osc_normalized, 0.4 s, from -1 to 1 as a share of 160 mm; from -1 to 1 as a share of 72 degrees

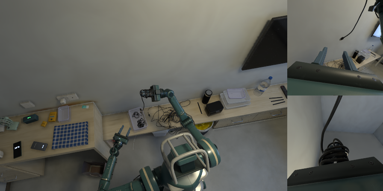R 548 24 886, 15 89 43, -90 30 -31, 9. L 495 217 567, 70 -71 -9, -71 -70 0, 50. Base. Camera -92 217 1998, 48 -15 -86, -40 -91 -7

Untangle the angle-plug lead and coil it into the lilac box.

[0.000, 0.000, 0.000, 0.000, 0.000, 0.000, 1.00, 0.000, 0.000, 0.000, 0.000, 0.000, 0.000, 0.08, 0.000, 0.000, 0.000]
